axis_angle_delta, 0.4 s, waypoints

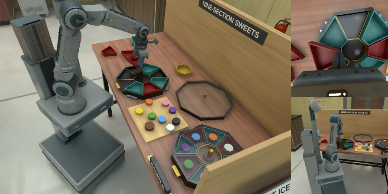R 237 399 81, 0 1 -100, 89 -46 -1, 2. Base. Camera 914 -368 790, -46 56 -69, 75 66 3

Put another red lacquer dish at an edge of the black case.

position: -0.2 -1.3 -0.6; rotation: -0.18 0.11 0.98 1.9; gripper: 0.0
base: 0.0 0.0 0.0
